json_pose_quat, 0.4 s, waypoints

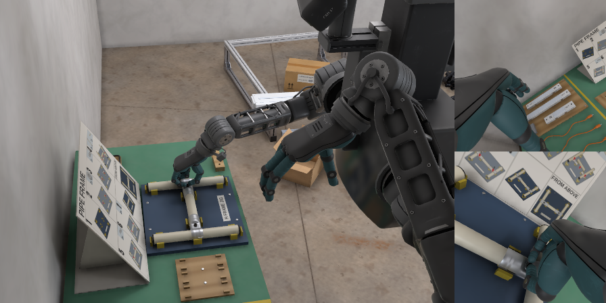R 429 -387 796, 0 -1 -100, 100 -6 0, 0, tips 16 36 106, 19 54 108, 7 45 64, -10 43 57. L 293 246 1296, 0 0 -100, -100 0 0, 96, tips 15 12 123, 21 -106 124, 4 -106 125, -13 -107 122. Base. Camera 544 908 1848, -15 -80 -58, -99 17 2
{"right": {"position": [0.429, -0.387, 0.796], "rotation": [0.002, 0.729, 0.684, -0.004], "gripper": 0.000, "thumb": [0.016, 0.036, 0.106], "index": [0.019, 0.054, 0.108], "middle": [0.007, 0.045, 0.064], "ring": [-0.010, 0.043, 0.057]}, "left": {"position": [0.293, 0.246, 1.296], "rotation": [0.000, -0.707, 0.707, -0.002], "gripper": 0.096, "thumb": [0.015, 0.012, 0.123], "index": [0.021, -0.106, 0.124], "middle": [0.004, -0.106, 0.125], "ring": [-0.013, -0.107, 0.122]}, "base": [0.000, 0.000, 0.000]}

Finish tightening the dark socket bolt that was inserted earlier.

{"right": {"position": [0.427, -0.387, 0.794], "rotation": [0.002, 0.820, 0.572, -0.004], "thumb": [0.021, 0.053, 0.096], "index": [0.022, 0.038, 0.097], "middle": [0.007, 0.044, 0.064]}}
